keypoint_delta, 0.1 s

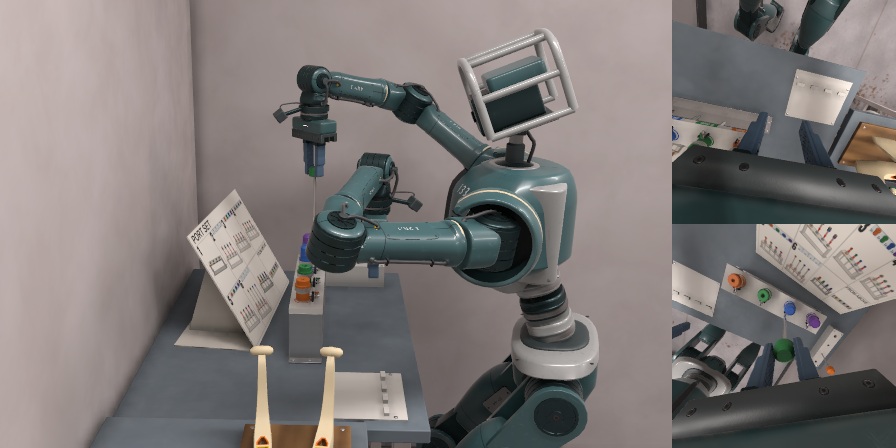R -43 385 1668, 1 100 0, -63 1 77, 27. L 86 531 1422, 1 100 0, -1 0 -100, 45. Base. Camera 1525, 1 29 96, 100 -2 0

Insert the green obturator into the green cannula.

R486481444492500507505500492 L500500500500499500500499500 B500500500
